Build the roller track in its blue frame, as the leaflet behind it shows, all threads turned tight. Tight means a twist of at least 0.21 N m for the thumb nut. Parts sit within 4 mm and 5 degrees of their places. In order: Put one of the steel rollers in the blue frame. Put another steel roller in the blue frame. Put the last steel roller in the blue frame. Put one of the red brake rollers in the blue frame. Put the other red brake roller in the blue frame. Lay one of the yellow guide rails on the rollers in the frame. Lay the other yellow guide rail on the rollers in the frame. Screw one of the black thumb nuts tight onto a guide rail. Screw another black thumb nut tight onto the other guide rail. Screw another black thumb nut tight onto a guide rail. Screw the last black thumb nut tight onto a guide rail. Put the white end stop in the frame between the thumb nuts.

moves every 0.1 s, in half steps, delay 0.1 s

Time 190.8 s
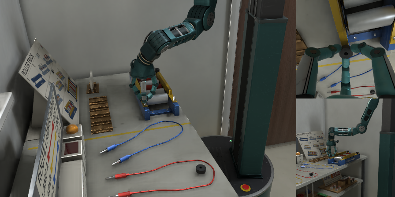C527 R490630504500600500587500451024t500481652i518510652m482511652e549564544

R500512500
R500510500
hold
hold
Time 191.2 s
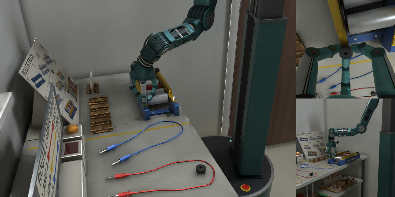C527 R490632504500600500587500451024t500481652i518510652m482510652e548564544

R501502499499544499500
R501502499499586499500
R500502497500604500500
R500502497501606499500
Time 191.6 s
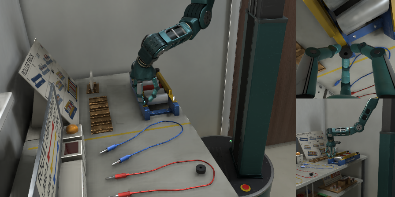C527 R490632504500600499561500421024t500480652i518510651m482510651e545562539

R500502497501606499500
R500502497500604500500
R500502497500606500500
R500502497500606497500
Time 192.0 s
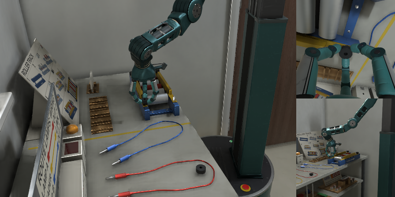C527 R490632504499600500488500401024t500480652i517510651m482510651e533553531

R499502496500604497500
R499502496499606499500
R500502497499606499500
R497502497499606499500t500511495i488494495m513493494
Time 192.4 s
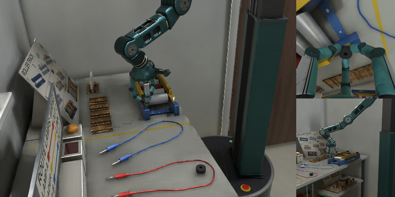C527 R490632503500600501416500446024t500480652i517510651m482511651e522545530

R497502497497606500500
R497502497497606500500
R497502497497606500500
R497502497499606501500
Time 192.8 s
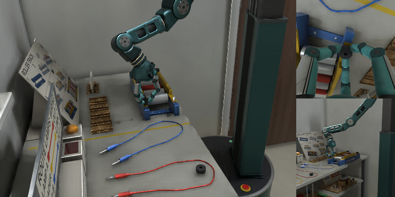C527 R490632503500600500401500511024t500480652i517510651m482511652e524550537

R497502497499606501500
R496502499497606500500
R497502500497606500500
R497502500499606501500
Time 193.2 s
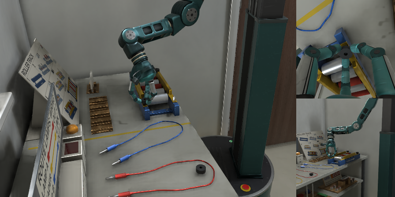C527 R490632503500600500437500578024t500481652i517510651m482511652e533559547

R497502500499606501500
R497502500499606501500
R499502501499606501500
R497502500499598501500t500508497i491495496m510494496
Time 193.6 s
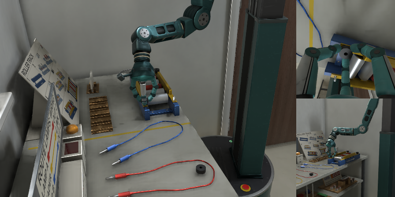C527 R490632503501600500510500599024t500481652i517510652m482511652e546566554

R499502499499562501500t500503499i497498499m503498499
R499502499500524503500t500499500i501500500m499500500
R500498500501508501500t500498500
R500494500501496501500t500498500i501501500m499501500
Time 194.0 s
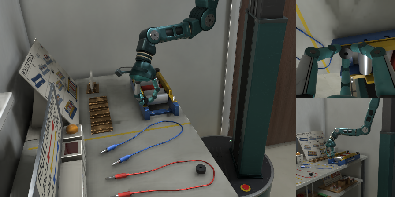C527 R490632503500600500547500588027t500479652i519511652m480512652e552568556

R500490500500456500500t500498500i502501500m498501500
R500486497500416500500t500494500i505503500m495503500
R499490499500396500500t500493500i505503500
R499496499500388500500m496502500
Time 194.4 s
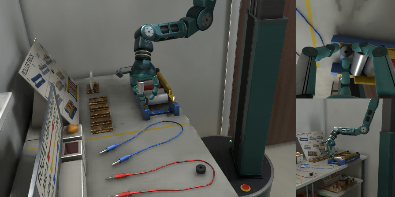C527 R490630503500600500508500600035t500475652i522513652m477513652e549567555

R499498499499386499500t500497500i503502500
R499498499499388499500
R499500499501388499500
R500500500501388499500
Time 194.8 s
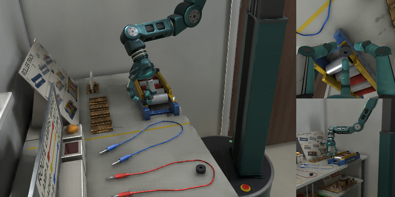C527 R490630503499600499431500572043t500470652i526515652m474515652e536561549

R500504500501388499500
R500510500501388499500
R501506499501388499500
R501502499500388500500
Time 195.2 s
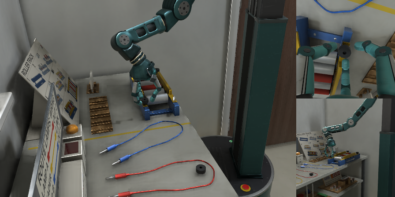C527 R490631503500600499400500497043t500470652i526515652m474515652e524551538

R501500499500388500500
R501498499501388501500
R501498499501388501500
R503500500501388501500
